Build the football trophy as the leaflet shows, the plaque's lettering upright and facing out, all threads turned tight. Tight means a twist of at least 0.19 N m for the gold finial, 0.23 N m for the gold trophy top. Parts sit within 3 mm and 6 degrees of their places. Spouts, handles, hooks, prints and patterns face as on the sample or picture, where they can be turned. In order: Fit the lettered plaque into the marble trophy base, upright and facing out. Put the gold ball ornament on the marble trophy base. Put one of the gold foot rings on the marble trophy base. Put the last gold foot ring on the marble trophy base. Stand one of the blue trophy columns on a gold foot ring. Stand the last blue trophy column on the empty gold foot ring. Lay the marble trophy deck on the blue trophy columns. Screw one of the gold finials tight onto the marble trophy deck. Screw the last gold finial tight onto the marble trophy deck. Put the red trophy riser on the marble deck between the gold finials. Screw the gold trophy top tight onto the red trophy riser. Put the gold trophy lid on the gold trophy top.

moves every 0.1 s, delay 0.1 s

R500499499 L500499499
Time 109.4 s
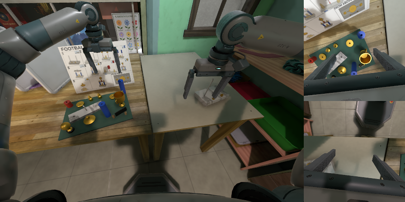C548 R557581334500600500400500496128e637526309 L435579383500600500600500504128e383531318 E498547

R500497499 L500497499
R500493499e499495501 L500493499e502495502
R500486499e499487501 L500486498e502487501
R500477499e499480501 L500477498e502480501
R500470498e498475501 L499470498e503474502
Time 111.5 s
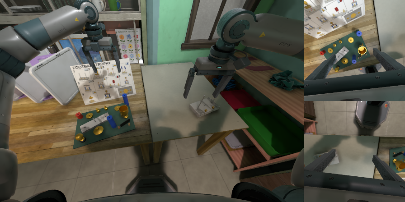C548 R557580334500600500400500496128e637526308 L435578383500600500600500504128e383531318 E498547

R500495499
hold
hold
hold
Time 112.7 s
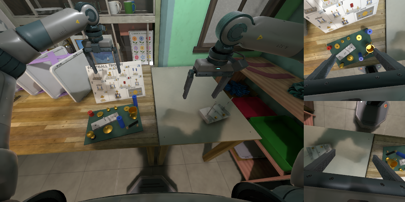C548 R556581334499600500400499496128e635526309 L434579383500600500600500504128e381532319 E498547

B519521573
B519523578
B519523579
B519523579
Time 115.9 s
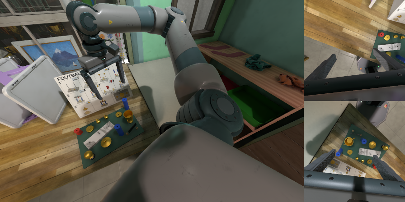C550 R453580337500600500442500418128e522525385 L340578271500600500558500582128e359531190 E446550

hold
hold
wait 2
R502509497500506500460 L507499489500498500500e500496492
R503521495500513500460 L513499478500496500500e501491477
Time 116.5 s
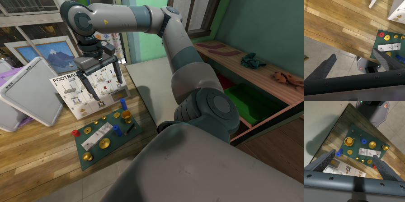C550 R451580337500600500444500417128e519525386 L339578268500600500556500583128e359531188 E445550

R506538493500523500460 L522499463500494500500e501492462
R508552490500531500460 L529499452500492500500e502496451
R509564488500538500460 L533499444500491500500e504499444
R510572486500542500469 L535499441500490500500
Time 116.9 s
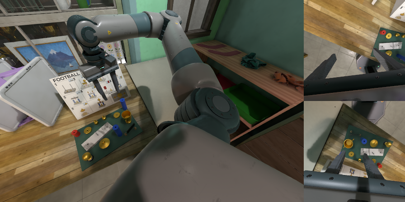C550 R452587336500600500432500427060e520529386 L343578262500600500553500585128e360528177 E445550

R511576486500545500500 L535499440500490499500
R511578486500546500500 L536500440500490499500
R511578486500547500500 L536499440500490499500
R511579486500547501500e494547499 L536499440500490499500
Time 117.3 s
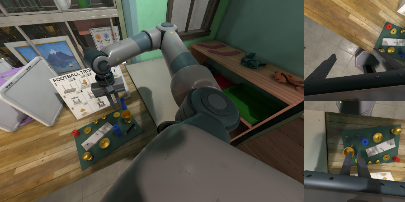C550 R455612332500600500405500469017e518540388 L354578242499600500543500590128e362529159 E445550

R512578485501547501500e494549498 L536498440500490499500
R512578485500547501500e495550495 L536499440499490499500
R511575486500544500500e496552494 L536499441499490499500
R509569489500538500500e498549493 L535499443499490499500
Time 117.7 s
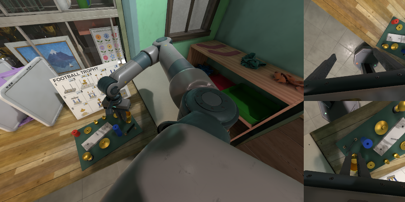C550 R458637328500600500402500518017e516556387 L365578224499600501533499594128e368531141 E445550

R507557492500528500500e499540493 L531499450500491499500
R505544495500518501500e500529494 L525499459500493500500
R503527497 L517499473
R502514499500504501500
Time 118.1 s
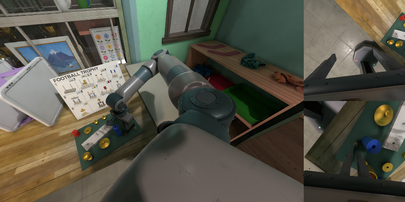C550 R460655325501600500413501549017e516569385 L374578210500600501524499597128e375533126 E445550

L505499495499499499500
hold
hold
hold
